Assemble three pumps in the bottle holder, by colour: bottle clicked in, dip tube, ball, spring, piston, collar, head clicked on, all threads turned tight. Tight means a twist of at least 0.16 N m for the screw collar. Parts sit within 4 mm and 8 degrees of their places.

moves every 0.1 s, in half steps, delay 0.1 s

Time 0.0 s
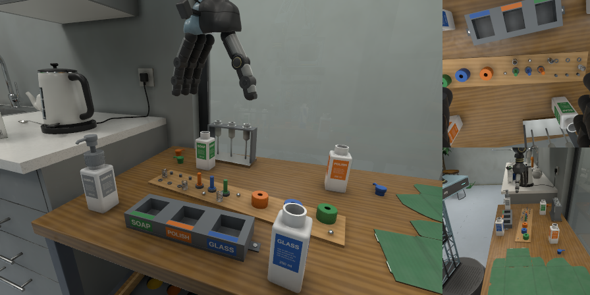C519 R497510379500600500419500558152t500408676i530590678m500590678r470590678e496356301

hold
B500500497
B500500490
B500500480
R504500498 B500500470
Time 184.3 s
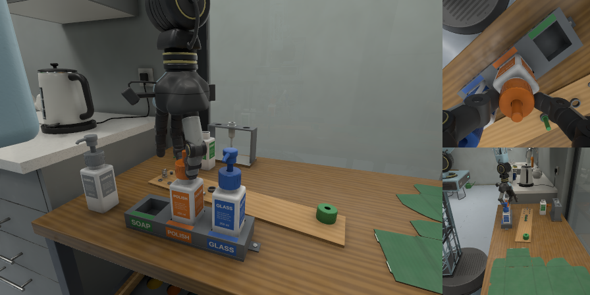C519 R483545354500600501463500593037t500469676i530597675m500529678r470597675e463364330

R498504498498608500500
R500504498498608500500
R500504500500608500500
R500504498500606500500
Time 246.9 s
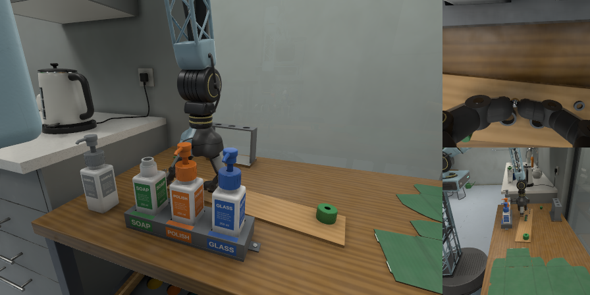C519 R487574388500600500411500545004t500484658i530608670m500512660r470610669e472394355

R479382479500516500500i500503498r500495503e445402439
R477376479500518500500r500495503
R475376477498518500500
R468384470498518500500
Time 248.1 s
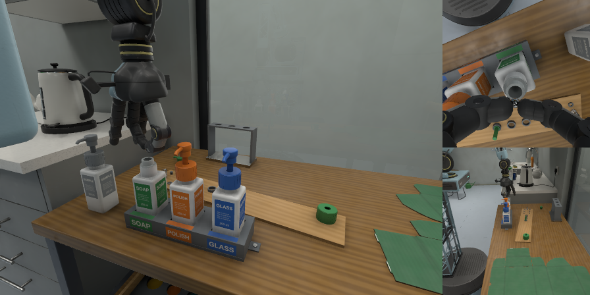C519 R461542363501600500429500571004t500484658i530611669m500512660r470601674e446362329

hold
R500500500
hold
hold
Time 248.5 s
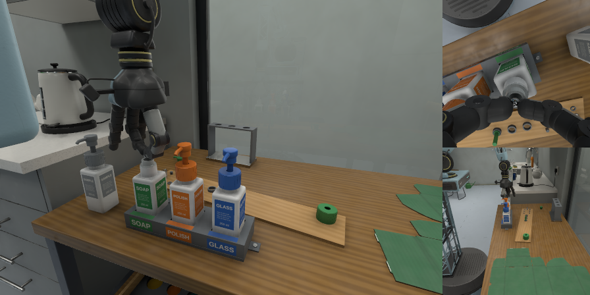C519 R460544363500600500430500571004t500484658i530611669m500512660r470601674e446364332

hold
R500502500
R500504500
R500508500
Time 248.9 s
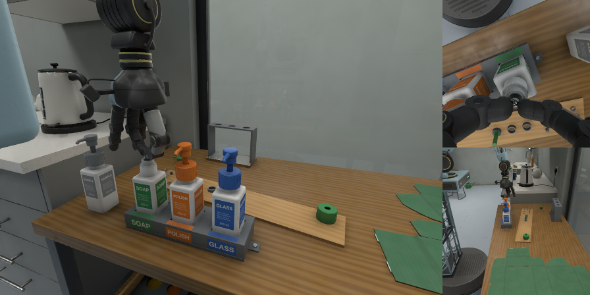C519 R460545363500600500430500571004t500484658i530611669m500512660r470601674e447364332

R500508500
R500506500
hold
hold
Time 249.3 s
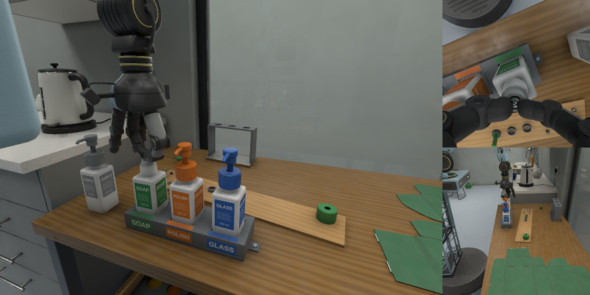C519 R460546363500600500430500571004t500484658i530611669m500512660r470601674e447365333

hold
Rt500501499m500498498
R500502500t500501500m500499500
Rt500499500m500501500
hold
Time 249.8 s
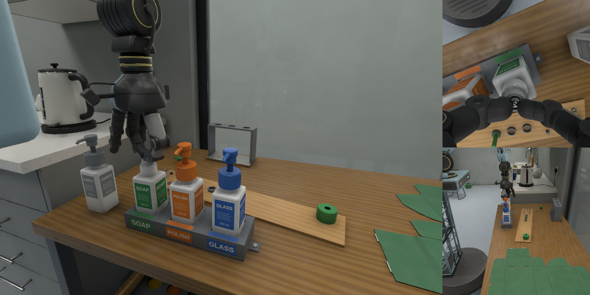C519 R460546363500600500430500571005t500484658i530611669m500512660r470601674e447366333

Rt500498500m500502500
Rt500497500
Rt500493500m500506500r500502499
R500498502t500490500i500507494m500509500r500512492
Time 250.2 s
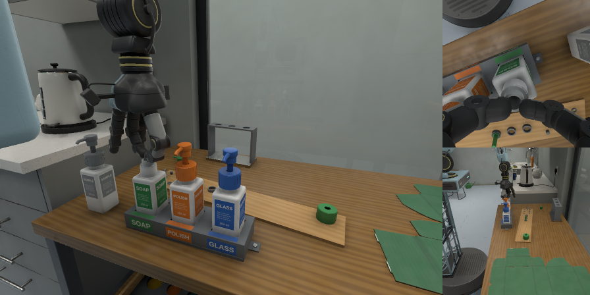C519 R460546363500600500430500571010t500481658i530611669m500514660r470601673e447366333

R500482512t500487500i500510492m500510500r500516490
R498466527t500492500r500516489
R492474560t500498500r500512491
R488494590t500502500r500508494
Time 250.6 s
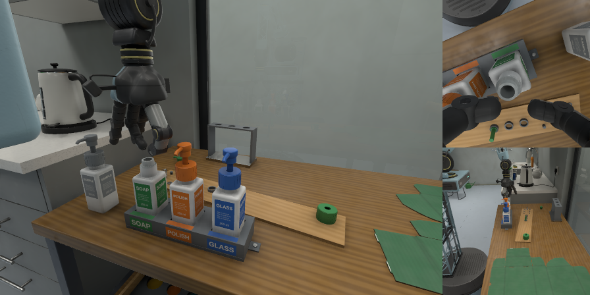C519 R460542367500600500430500571030t500471657i530616664m500524660r470618663e445364331

R487508613i500505496r500505496
R485514613i500505496r500502498e468544547
R486524607i500505496e475552552
R486538605i500505496e481562557
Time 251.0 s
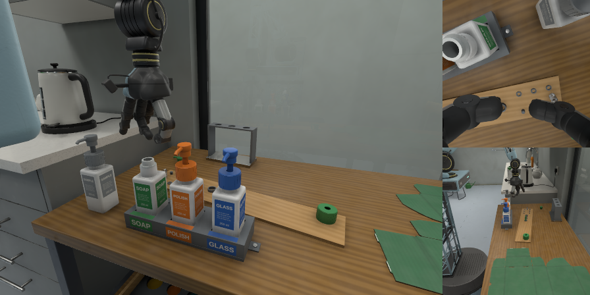C519 R457544392500600499430501571028t500473657i530621660m500524660r470624658e437373341

R489558596e488572562
R489570584e493580566
R490578572e498580561
R492574562e501576552
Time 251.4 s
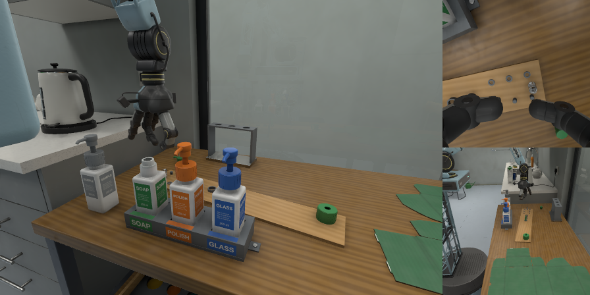C519 R455556408501600499430501571028t500473657i530624657m500524660r470624657e435385351

R496560545e501560538
R498540531e503538524
R498520514e504518512
Re505504503
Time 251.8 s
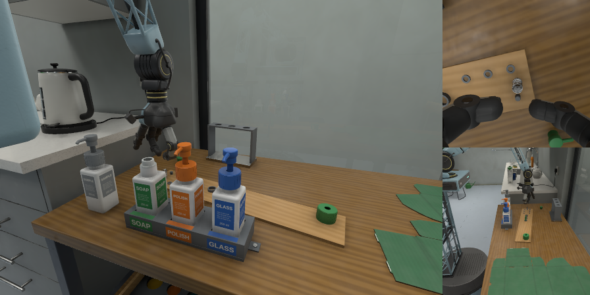C519 R454567417501600499430501571028t500473657i530625657m500524660r470624657e434398359

hold
hold
hold
R502524502
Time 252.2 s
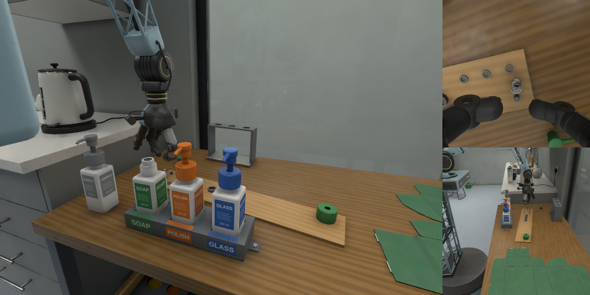C519 R454567417500600500430500571028t500473657i530625657m500524660r470624657e435399360

R503548506
R503562504e507548525
R500558502e505544522
R500544498e504534518
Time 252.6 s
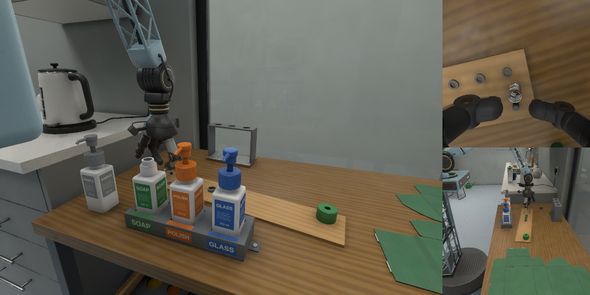C519 R454577418500600500430501571028t500473657i530625657m500524660r470624657e436405363

R500528500e506522511
R500514500e505510505
Re502504502
hold
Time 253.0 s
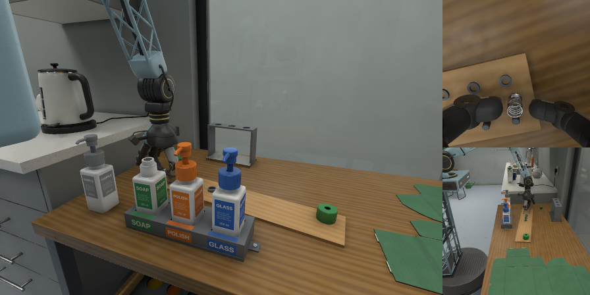C519 R454582418500600500430500571028t500473657i530625657m500524660r470624657e437411366

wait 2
R502500500t500503500m500497500
R500502500t500505500m500495500
R500502500m500495500
Rt500504500m500495500
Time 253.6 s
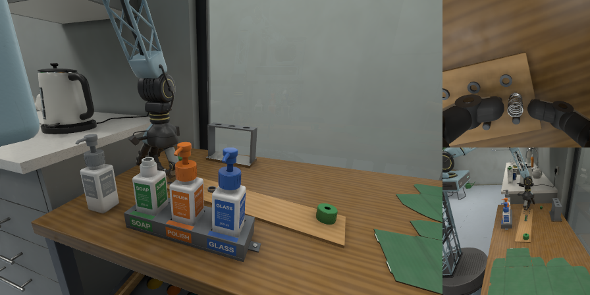C519 R454582418500600500430500571024t500475657i530625657m500522660r470624657e437411366

Rm500495500
Rt500503500m500495500
Rt500503500m500495500
R500496500t500500499i500499501m500498498
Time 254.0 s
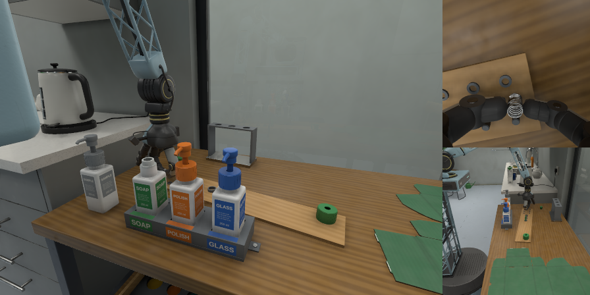C519 R454582418500600500430500571015t500479658i530625657m500516660r470624657e437411366

R501472496500500502500t500503498i500496504m500494496r500494505
R502444488t500505497i500493506m500490494r500493506e503452477
R506414473497500505500t500506497i500491507r500492506e507426463
R506400457495500507500t500507497i500491507m500490495r500492506e516412453
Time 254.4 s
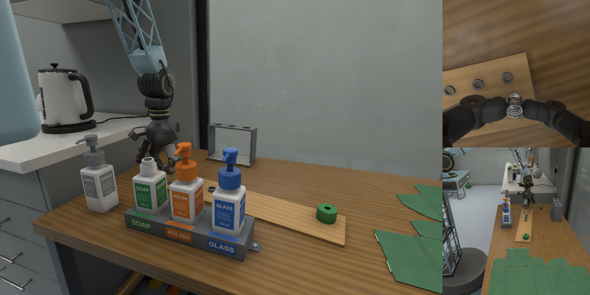C519 R454577417500600500430500571013t500479657i530621661m500515659r470620661e437406364

R507392449493500509500i500494504r500492506e523406444
R509392444493500509500i500497502r500492505e522408440
R508398436493500509500m500490495r500492505e524412436
R510406428491500509500r500492505e526418436
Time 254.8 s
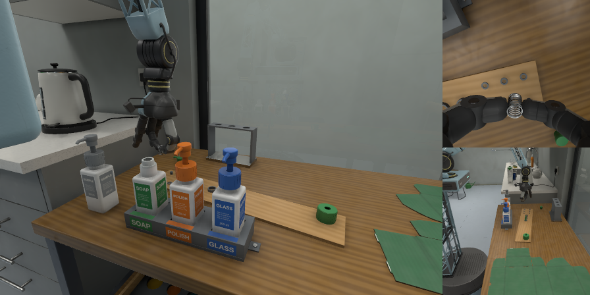C519 R455556407494600497430498571012t500480657i530606671m500515659r470610668e441387353

R514428411491500511500r500492505e532430439
R514450397491500511500i500502498r500492505
R517476385491500509500
R516492383491500509500
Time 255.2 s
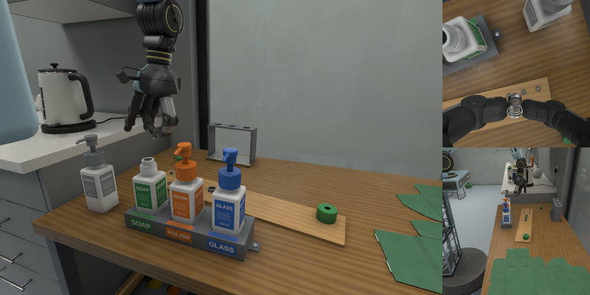C519 R457540390487599493430496571012t500480657i530605672m500515659r470601674e448371339

R514502391493500507500
R514506409493500507500r500500499
R508516440
R504526471m500490496r500499500
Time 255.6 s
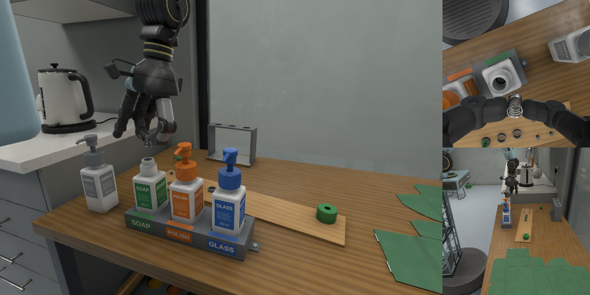C519 R460540366482598489430495571012t500480657i530602674m500515659r470597675e458365332

R501522490r500497501
R500510498498500500500
hold
hold
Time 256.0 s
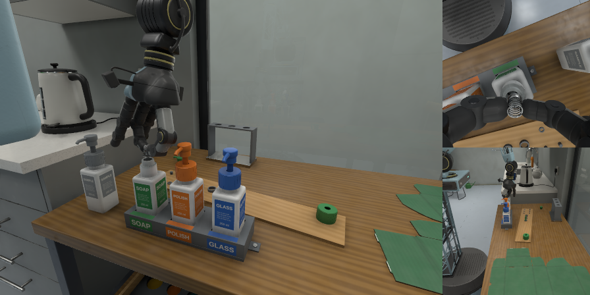C519 R461543363481597487430496571012t500480657i530602674m500515660r470595676e460367334

hold
hold
hold
R500502498502500500500
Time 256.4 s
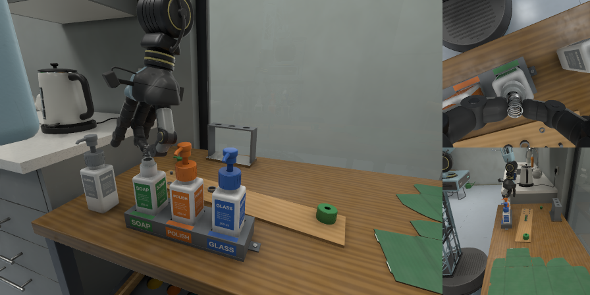C519 R461543363481597487430496571012t500480657i530602674m500515660r470595676e459367334

R501506496504500497500
R502506498
R502506502
R503504504502500498500
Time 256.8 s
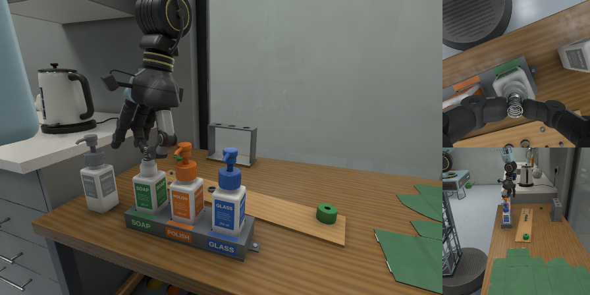C519 R461544363482598489430495571012t500480657i530602674m500515660r470595676e460367334

R504504501503500495500
R502504500509500491500
R498506498516500486500
R495506497518500481500
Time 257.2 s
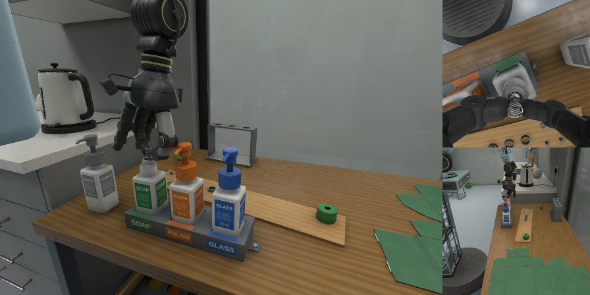C519 R462545364487599493430496571012t500480657i530602674m500515660r470595676e459367334

R495504497518500481500
R496502499512500486500
R496500499509500493500
hold
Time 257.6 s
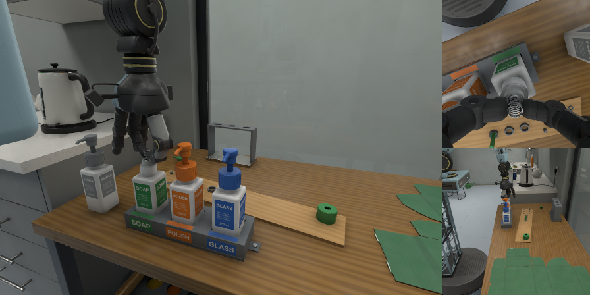C519 R461546364498600504430496571012t500480657i530602674m500515660r470595676e454365333

hold
hold
Rt500505498i500505497m500492496
R502502500t500502500i500502499m500497499
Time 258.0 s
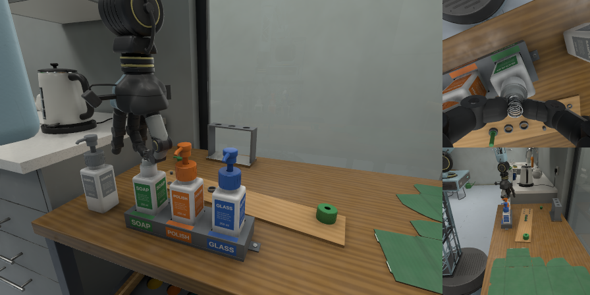C519 R461546363498600505430495571012t500480657i530602674m500515660r470595676e454365332

Rt500499500i500501500m500500501
Ri500499500m500501500
Rt500499500
Rt500499500i500497502m500501499
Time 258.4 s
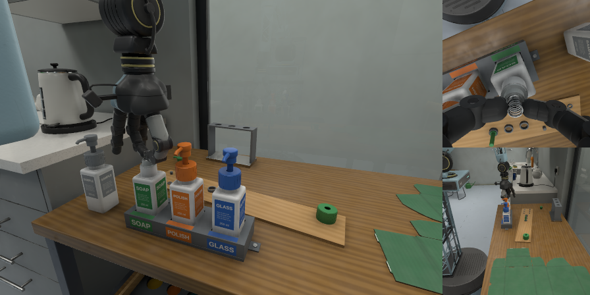C519 R461546363498600505429495571015t500479657i530601674m500517660r470595676e455365332

Rt500496500i500501500m500504499r500505497
R500496500t500493501i500510494m500507500r500514493
R500470500t500493501i500511493m500507500r500517491
R507442505t500496501i500515489m500503500r500516490e459462451
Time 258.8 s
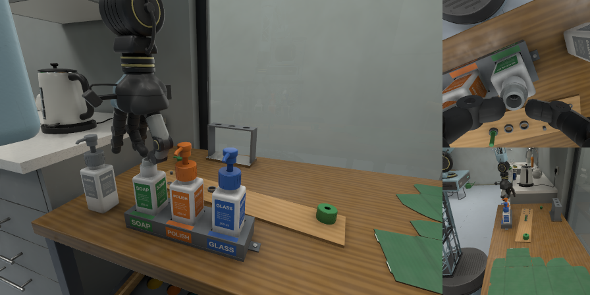C519 R461544364498600505429495571026t500474657i530608670m500523660r470607670e453363330

R540434525500506500500t500500501i500509493r500515489e466466456
R577446548498514498500t500502500r500512491e489486481
R606468564496518499500i500505496r500508493e514508510
R612488568496518501500i500512489r500504497e524524531
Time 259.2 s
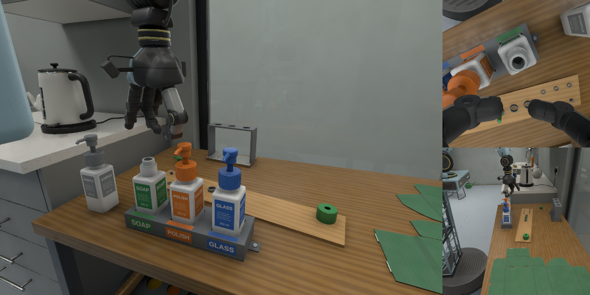C519 R474533372499600504435496576026t500474658i530613666m500523660r470622659e451359325

R606518564496520501500r500502498e536544554
R597548559498520498500r500501499e542560571
R579582548498520498500i500506494e545576581
R559604536498518498500i500503497r500504496
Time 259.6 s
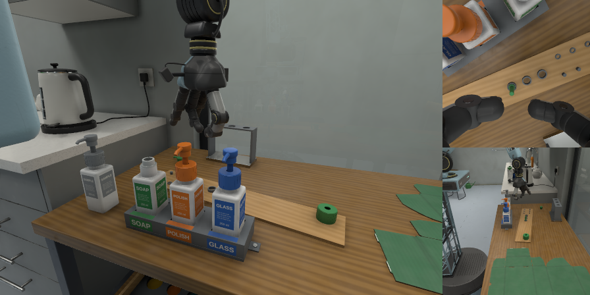C519 R492539383499600502445498583026t500474658i530620661m500523660r470621660e457367335

R544616528500518498500r500505496
R538610525500516498500i500503497
R531586518502512498500i500503497
R520558513502508498500i500503497r500501499
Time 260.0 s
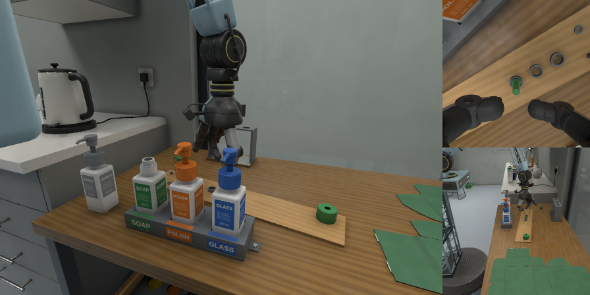C519 R502562389499600499456500590026t500474658i530617663m500523660r470624657e466386351

R509528505
Ri500505496
Ri500506495
hold
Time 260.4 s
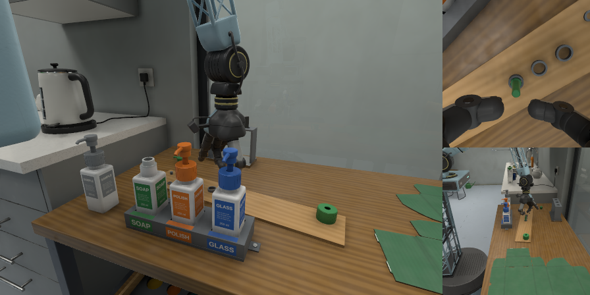C519 R504567390500600500458500591026t500474658i530617664m500523660r470625657e470393355

Ri500505496
Ri500505496
R500504500i500505496
R500518502i500504496
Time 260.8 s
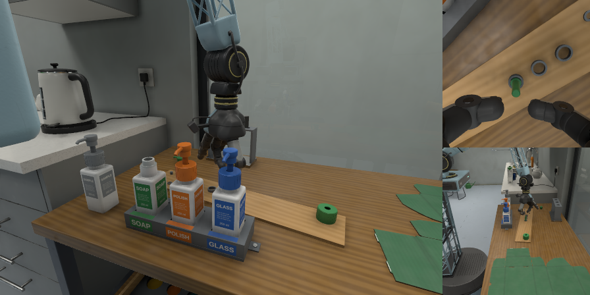C519 R504567390500600500458500591026t500474658i530622660m500523660r470625657e470392355

R500536502
R500542502i500503497
R500538500i500503497e512530516
R502528500e508522511
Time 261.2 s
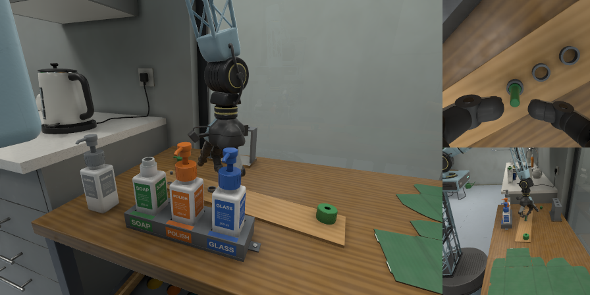C519 R504574390500600500458500591026t500474658i530621660m500523660r470625657e472397357

R500520498e507518507
R500510500i500503497e506508503
Re502502502
hold
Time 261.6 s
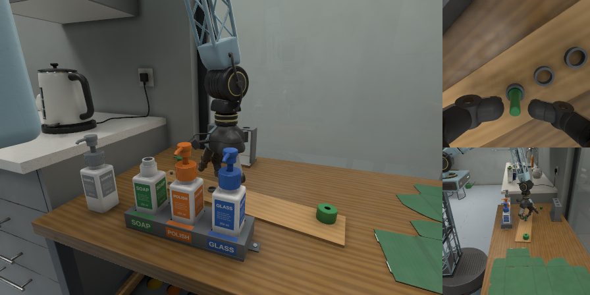C519 R504577390500600500458500591026t500474658i530620661m500523660r470625657e473401359

Ri500503497
hold
Ri500503497
Ri500506494
hold
Rt500502500m500499500
R500502500t500505500m500495500
hold
Rt500504500m500495500
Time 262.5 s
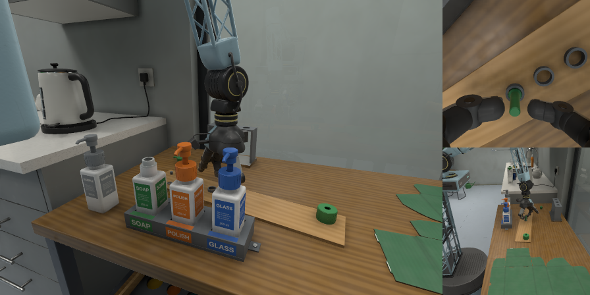C519 R504578390500600500458500591023t500476658i530619662m500522660r470625657e473401359

Rt500503500m500495500
Rt500503500m500495500
Rt500503500m500495500
Rt500504500m500495500
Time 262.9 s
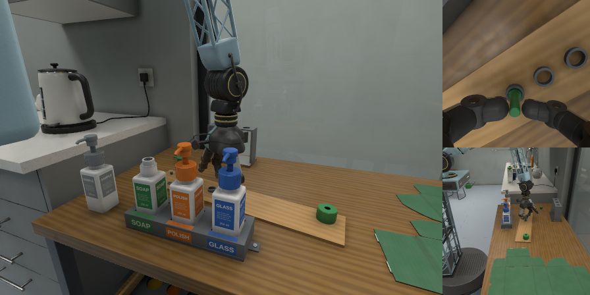C519 R504578390500600500458500591012t500480658i530619662m500516660r470625657e473401359

R500496500t500499500m500499500
R498472498t500501498i500505496m500497498r500498502
R495442497500500502500t500503497i500501499m500494496r500494505
R484410488499498506500t500506497i500496503m500491495r500493506
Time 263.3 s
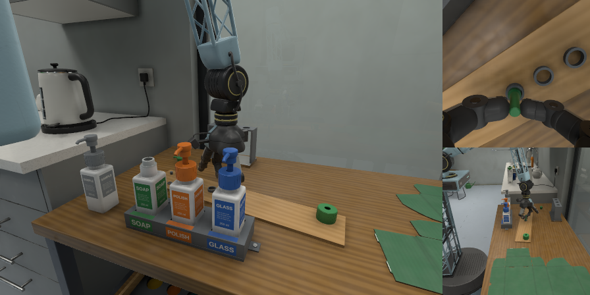C519 R504576390500600500458500591010t500481658i530619662m500513660r470625657e473399358

R473394481497498508500t500505498i500493506m500492496r500492506e467418450
R467386478495498511500t500506498i500494505m500492496r500492506e460414443
R463384477495496511500i500496503r500492506e461416437
R462386473495496511500i500496503r500492505e467418432
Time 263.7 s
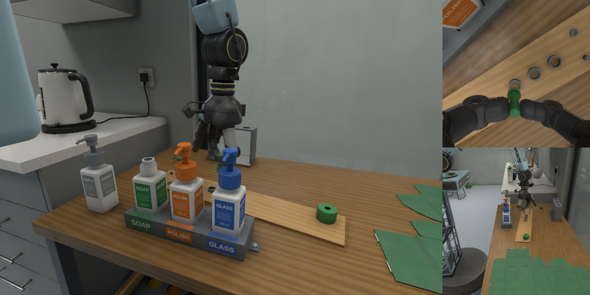C519 R499555387495600499457498590007t500482657i530613667m500512659r470615665e467383348

R454392470495496511500m500491496r500492505e468424430
R434420459496498513500r500492505e469436438
R414452447496498513500i500499501r500492505
R401482437496496513500
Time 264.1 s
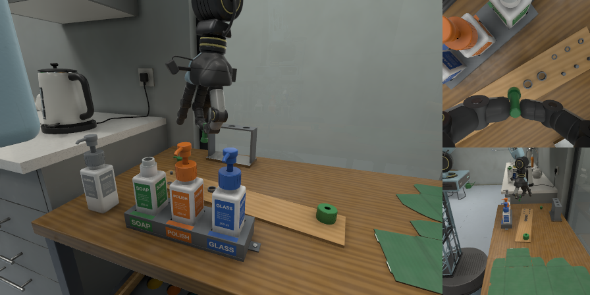C519 R489534381488599498455497589007t500482657i530609670m500512659r470606671e460367334

R401500437496496513500
R409514442495496511500
R425520452497498508500
R452528470499498506500
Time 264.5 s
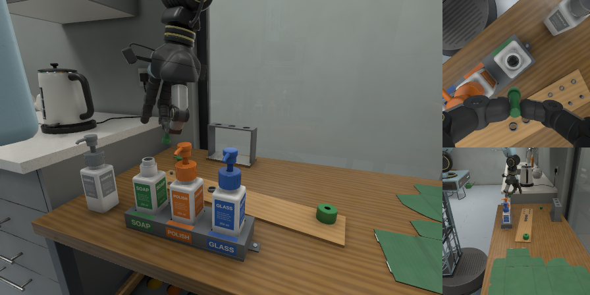C519 R467534367480598495453495588007t500482657i530607671m500512660r470600675e457361327

R476530485499500504500
R493522495
R500510500
hold
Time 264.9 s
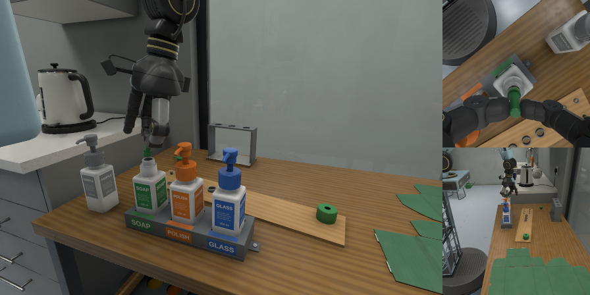C519 R462538364478597494453495588007t500482657i530606671m500512660r470600675e459363330

hold
hold
hold
hold
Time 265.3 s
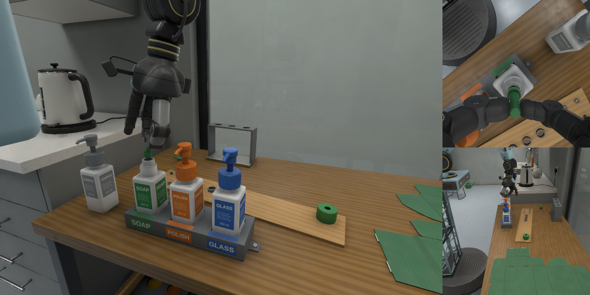C519 R462539364478597494453495588007t500482657i530606671m500512660r470600675e459363330

R498502500
R496504499
R498504500
R502504502e491506507
R504504501500500498500e491504505
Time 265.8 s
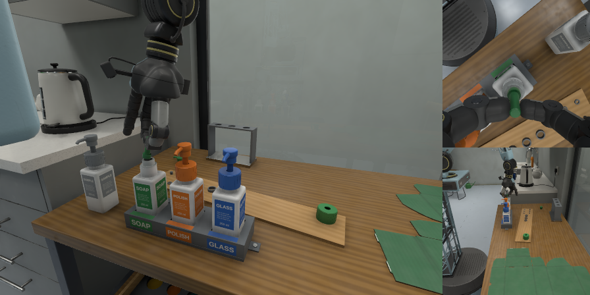C519 R462539364478597494453495588007t500482657i530606671m500512660r470600675e459363330

R502506502501500496500e490502503
R498506498507500489500e481494494
R495504495509500481500
R489504495511500478500
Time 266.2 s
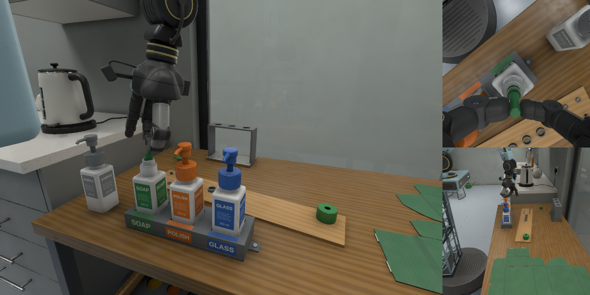C519 R462540364481598495453495588007t500482657i530606671m500512660r470600675e456364331

R489504495511500478500
R494504497510500483500
R496502497507500489500
hold
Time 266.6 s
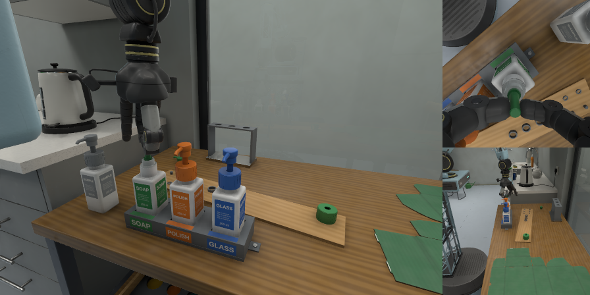C519 R461541363495600503452495588007t500482657i530606671m500512660r470600675e448362329

R500500500
hold
hold
hold
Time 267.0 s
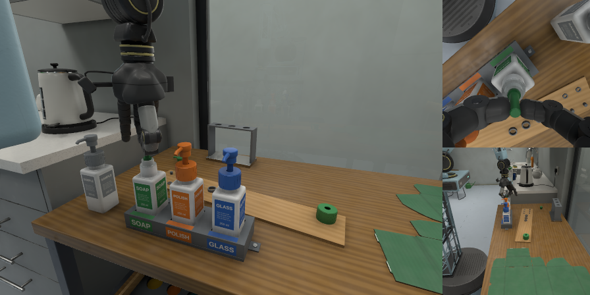C519 R461541363497600504452495588007t500482657i530606671m500512660r470600675e447362328

hold
R500504500
R500508500
R500510500
R500508500
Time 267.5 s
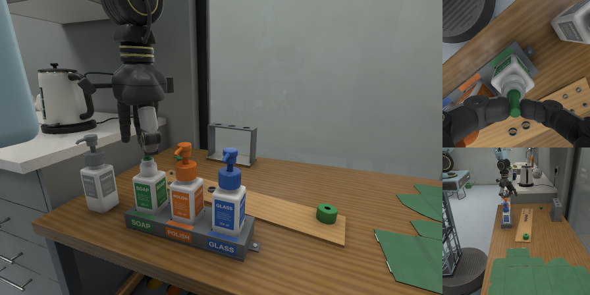C519 R460542363497600504452495588007t500482657i530606671m500512660r470600675e448362329

hold
hold
hold
hold
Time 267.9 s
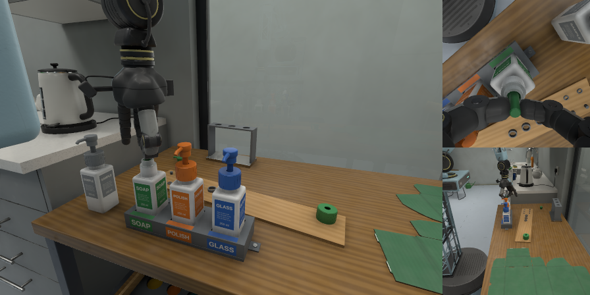C519 R460543363497600504452495588007t500482657i530606671m500512660r470600675e448363330

hold
hold
hold
Rt500504499i500501499m500492496r500499500
R500502500t500502499i500501500m500496498
